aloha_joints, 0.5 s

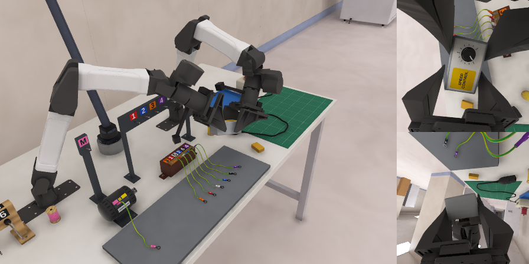R joints 58 28 78 22 95 -24, 388 160 954, 49 63 -60, -87 33 -37, 56. L joints -5 16 96 64 51 60, 407 195 942, 13 -62 -78, -87 31 -39, 75. Camera 895 -519 1514, -55 62 -56, 77 63 -5
[-0.092, 0.274, 1.667, 1.111, 0.896, 1.044, 1.00, 1.006, 0.482, 1.358, 0.376, 1.649, -0.421, 0.75]

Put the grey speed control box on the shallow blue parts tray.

[-0.092, 0.275, 1.667, 1.111, 0.900, 1.045, 0.61, 1.005, 0.482, 1.358, 0.376, 1.647, -0.421, 0.95]
